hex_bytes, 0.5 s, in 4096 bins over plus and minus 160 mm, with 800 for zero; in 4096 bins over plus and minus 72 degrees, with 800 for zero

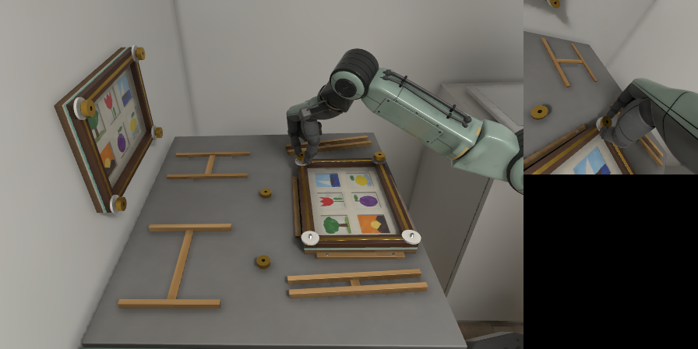R 79 470 746, -1 100 2, -47 -3 88, 11, tips 21 34 149, 21 75 150, 8 54 84, -14 50 75. Base. Camera 1306, -2 58 81, 100 4 0

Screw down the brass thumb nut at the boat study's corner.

800800800800800800F667098617FB8E97A17FC800800800800800800800800800
